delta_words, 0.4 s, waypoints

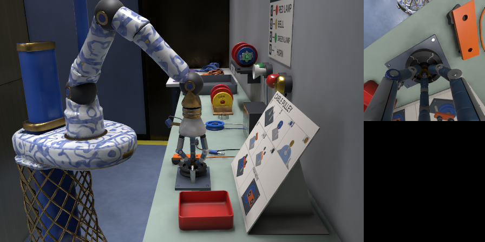R 22 436 1062, -1 100 0, 89 0 47, 19, tips 0 -17 146, 15 9 146, -15 9 146. Base. Camera 1345, -1 27 96, 100 3 0

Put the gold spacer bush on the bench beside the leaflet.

R right 13 up 36 away 12 close 14t500505498i494497497m507495497 B500500500
